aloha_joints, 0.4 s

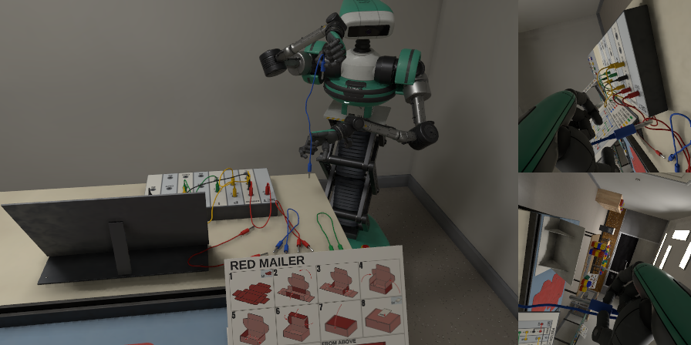R joints 104 21 -58 97 41 -87 -20, 580 -31 522, 78 -44 -45, 50 87 1, 2, tips 18 34 106, 18 57 107, 6 45 63, -10 43 56, -22 42 51. L joints 48 23 -49 100 33 -43 -58, 607 -39 183, 89 -4 -46, 5 100 1, 19, tips 16 -23 106, 17 -71 107, 6 -44 74, -10 -40 65, -22 -39 59. Torso joints 265. Base. Camera 2020 352 924, -81 -34 -48, -39 92 0
[0.843, 0.393, -0.856, 1.753, 0.575, -0.758, -1.015, 0.20, 0.016, -0.023, 0.106, 0.017, -0.071, 0.107, 0.006, -0.044, 0.074, -0.010, -0.040, 0.065, -0.022, -0.039, 0.059, 1.813, 0.373, -1.019, 1.696, 0.715, -1.514, -0.350, 0.02, 0.018, 0.034, 0.106, 0.018, 0.057, 0.107, 0.006, 0.045, 0.063, -0.010, 0.043, 0.056, -0.022, 0.042, 0.051, 0.265, 0.000, 0.000, 0.000]

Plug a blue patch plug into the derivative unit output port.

[0.832, 0.374, -0.882, 1.662, 0.576, -0.674, -1.050, 0.21, 0.017, -0.022, 0.107, 0.017, -0.072, 0.108, 0.006, -0.044, 0.075, -0.010, -0.040, 0.066, -0.021, -0.039, 0.059, 1.814, 0.373, -1.019, 1.696, 0.715, -1.514, -0.350, 0.01, 0.019, 0.041, 0.103, 0.020, 0.050, 0.103, 0.006, 0.044, 0.063, -0.010, 0.043, 0.056, -0.021, 0.041, 0.051, 0.265, 0.000, 0.000, -0.001]
